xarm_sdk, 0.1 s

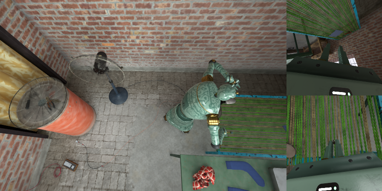R 519 -261 535, 59 8 -80, 15 -99 0, 9. L 532 221 938, 77 -26 -58, 59 65 48, 26. Base. Camera -509 -578 2359, -7 40 -91, 100 9 -4
right.set_servo_cartesian([519.0, -260.6, 535.1, 179.8, -36.8, 8.5])
right.set_gripper_position(69)
left.set_servo_cartesian([531.7, 221.0, 938.2, 140.7, 40.9, 109.8])
left.set_gripper_position(204)
base.move(0.0, 0.0, 0.0)

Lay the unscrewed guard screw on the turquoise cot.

right.set_servo_cartesian([530.8, -280.9, 504.8, 179.4, -34.5, 5.7])
right.set_gripper_position(0)
left.set_servo_cartesian([532.0, 221.0, 937.6, 140.7, 40.9, 109.8])
